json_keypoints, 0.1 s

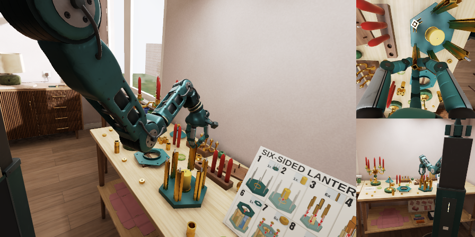R 453 322 191, 1 0 -100, -100 8 -1, 8, tips 0 -13 152, 8 5 152, -12 7 152. Base. Camera 193 -347 544, 24 91 -33, 97 -23 9
{"arm": {"points": [452.6, 321.7, 310.7, 467.2, 320.5, 190.8, 439.7, 322.7, 190.7], "thumb": [0.0, -13.0, 152.3], "index": [8.0, 4.6, 151.9], "middle": [-12.1, 7.0, 152.4]}, "base": [0.0, 0.0, 0.000]}

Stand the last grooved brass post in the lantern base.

{"arm": {"points": [452.6, 320.7, 278.8, 470.5, 319.2, 159.0, 438.2, 322.0, 158.6], "thumb": [-1.0, 9.0, 139.3], "index": [-13.9, -10.3, 134.9], "middle": [12.0, -12.1, 133.4]}, "base": [0.1, 0.0, 0.000]}
